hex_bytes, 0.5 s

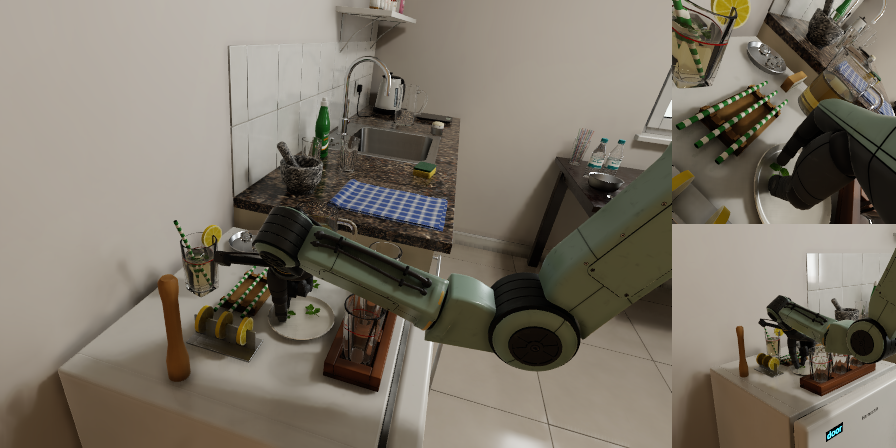R -57 503 613, 0 100 0, 9 0 100, 7, tips 20 37 148, 21 72 150, 8 53 84, -13 49 74. Camera 527, 4 45 89, 100 -9 0

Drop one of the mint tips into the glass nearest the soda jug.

76F7857FE7F98043DAF65800800800800800800800800800800800800
